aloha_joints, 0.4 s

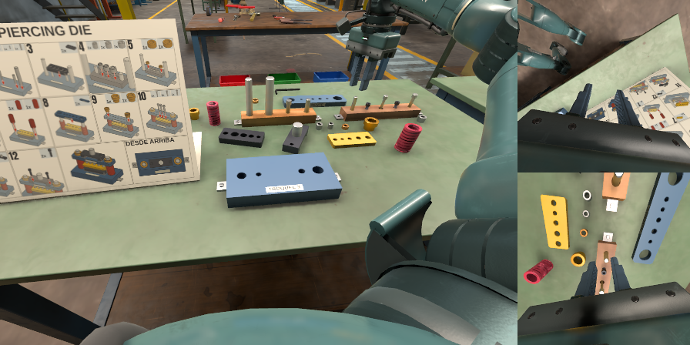R joints 127 63 -124 53 -77 100 -98, 461 -586 105, -1 1 -100, 99 -10 -1, 25. L joints 136 35 -102 94 128 -103 -11, 400 151 231, 0 0 -100, 94 35 0, 40. Torso joints 249. Base. Head -32 43. Camera 100 -44 332, 62 -39 -68, -53 -85 0
[2.372, 0.612, -1.781, 1.638, 2.238, -1.795, -0.187, 0.37, 2.218, 1.097, -2.165, 0.920, -1.342, 1.748, -1.709, 0.23, 0.249, 0.000, 0.000, 0.000, -0.558, 0.751]

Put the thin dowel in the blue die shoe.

[2.372, 0.612, -1.781, 1.637, 2.238, -1.795, -0.187, 0.37, 2.187, 1.118, -2.164, 0.943, -1.349, 1.706, -1.706, 0.23, 0.249, 0.000, 0.000, 0.000, -0.558, 0.751]
